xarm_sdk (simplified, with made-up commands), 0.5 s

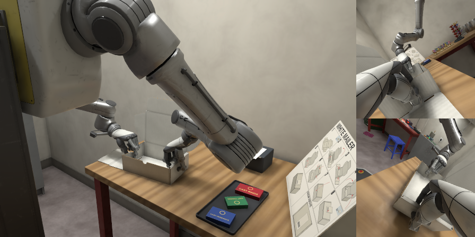R 488 -103 39, 1 -8 -100, -1 100 -8, 6, tips 17 35 122, 19 62 121, 7 53 70, -11 46 60. L 479 106 35, -11 -53 -84, 1 85 -53, 0, tips 19 -47 119, 18 -63 126, 7 -48 67, -12 -47 60. Base. Camera -362 -635 618, 80 49 -34, 52 -85 1
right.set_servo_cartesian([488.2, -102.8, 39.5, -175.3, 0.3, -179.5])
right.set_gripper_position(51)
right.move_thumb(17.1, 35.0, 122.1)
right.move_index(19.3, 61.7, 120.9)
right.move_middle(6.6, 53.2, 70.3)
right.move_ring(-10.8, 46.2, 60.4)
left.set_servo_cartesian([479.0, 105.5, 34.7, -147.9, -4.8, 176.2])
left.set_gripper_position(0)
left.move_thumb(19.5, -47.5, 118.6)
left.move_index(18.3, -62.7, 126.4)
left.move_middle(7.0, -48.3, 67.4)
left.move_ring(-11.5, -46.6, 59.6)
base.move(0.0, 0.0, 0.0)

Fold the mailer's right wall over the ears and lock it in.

right.set_servo_cartesian([489.1, -106.1, 26.3, -190.9, -0.1, -180.4])
right.set_gripper_position(5)
right.move_thumb(20.3, 62.2, 111.9)
right.move_index(21.3, 53.9, 115.9)
right.move_middle(6.3, 52.0, 72.6)
right.move_ring(-10.8, 46.4, 61.1)
left.set_servo_cartesian([478.4, 103.9, 32.2, -147.8, -5.0, 176.6])
left.move_thumb(20.5, -66.6, 111.6)
left.move_index(25.0, -34.9, 107.2)
left.move_middle(7.0, -48.4, 67.9)
left.move_ring(-11.5, -46.5, 59.7)
